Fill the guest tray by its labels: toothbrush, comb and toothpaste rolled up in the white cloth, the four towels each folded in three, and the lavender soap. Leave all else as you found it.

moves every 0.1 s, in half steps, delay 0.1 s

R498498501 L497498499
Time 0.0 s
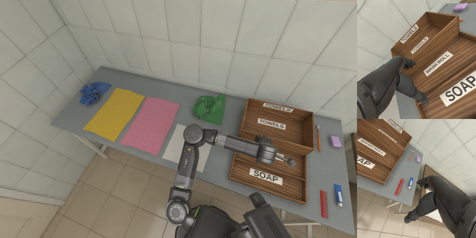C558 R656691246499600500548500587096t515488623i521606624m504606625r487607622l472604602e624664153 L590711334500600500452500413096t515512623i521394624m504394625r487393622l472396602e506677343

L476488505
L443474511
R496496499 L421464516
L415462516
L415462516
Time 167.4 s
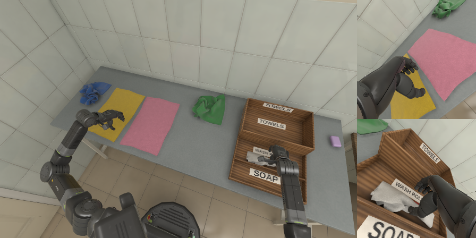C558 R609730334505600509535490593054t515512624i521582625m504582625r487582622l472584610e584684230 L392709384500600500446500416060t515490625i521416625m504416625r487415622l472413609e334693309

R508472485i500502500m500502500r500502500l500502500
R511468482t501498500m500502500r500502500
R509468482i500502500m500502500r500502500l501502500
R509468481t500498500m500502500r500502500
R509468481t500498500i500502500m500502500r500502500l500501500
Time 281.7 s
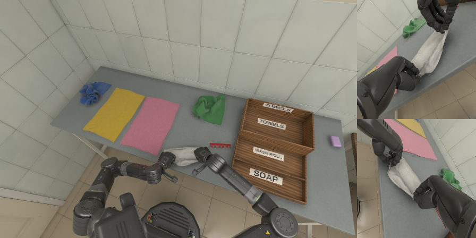C558 R511734332500600500452500588000t514550620i517558626m503555625r488549622l473552609e577685254 L471744334506599514459516410000t516453620i520442625m504446623r488447622l473444609e386729323

Li500519492m500505498r500501500
hold
hold
Lt504479489
L500496500
L501488502498500501500
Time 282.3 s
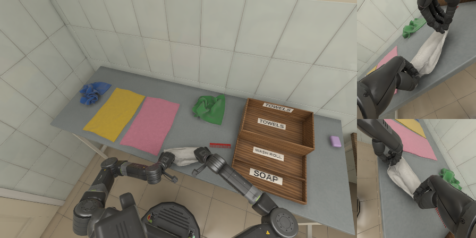C558 R511734332500600500452500588000t514550620i517558626m503555625r488549622l473552609e577685254 L471744334506599514459515410000t515453620i518442625m504446623r488448622l473446609e387729323

L499482503496500501500r500501500
L499482503496500501500
L499482503496500501500l500501500
L499480503496500501500
L501480502496500501500
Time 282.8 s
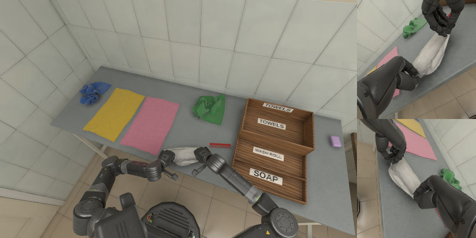C558 R511734332500600500452500588000t514550620i517558626m503555625r488549622l473552609e577685254 L471740335505599511459512409000t515453620i518442625m504446623r488449622l473447609e389727325

L501482502496500501500
L499482503496500501500
L499482503496500501500
L499482503496500501500
L499482503495500504500
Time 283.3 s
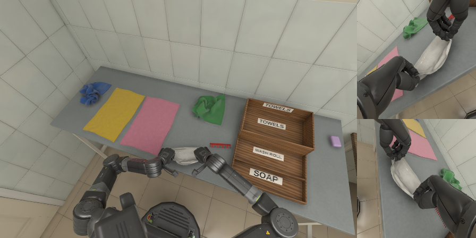C558 R511734332500600500452500588000t514550620i517558626m503555625r488549622l473552609e577685254 L472736336503600507459508409000t515453620i518442625m504446623r488449622l473447609e391726326

L499484503
hold
hold
hold
hold
hold
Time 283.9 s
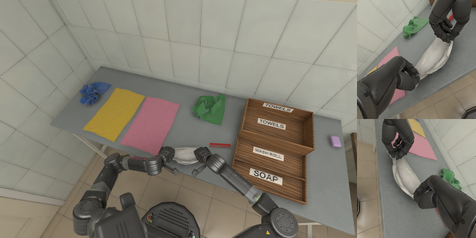C558 R511734332500600500452500588000t514550620i517558626m503555625r488549622l473552609e577685254 L471734336502600505459506409000t515453620i518442625m504446623r488449622l473447609e393724328

hold
hold
hold
hold
hold
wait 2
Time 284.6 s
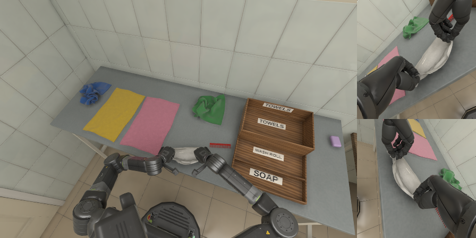C558 R511734332500600500452500588000t514550620i517558626m503555625r488549622l473552609e577685254 L471734336502600505459506409000t515453620i518442625m504446623r488449622l473447609e393724328

hold
hold
hold
hold
hold
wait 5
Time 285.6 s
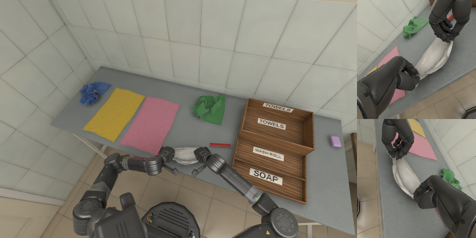C558 R511734332500600500452500588000t514550620i517558626m503555625r488549622l473552609e577685254 L471734336502600505459506409000t515453620i518442625m504446623r488449622l473447609e393724328

hold
hold
hold
hold
hold
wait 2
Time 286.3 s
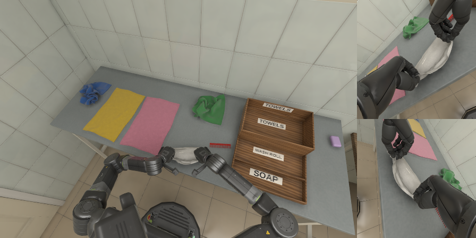C558 R511734332500600500452500588000t514550620i517558626m503555625r488549622l473552609e577685254 L471734336502600505459506409000t515453620i518442625m504446623r488449622l473447609e393724328

hold
R500490506 L498490507498506501500
R503482516499502498500 L497484518498512501500
R504478520499504498500 L495480525498514501500
R502480518500506500500 L494480523498514501500
R503480518500506500500e495486512 L494480521498514501500
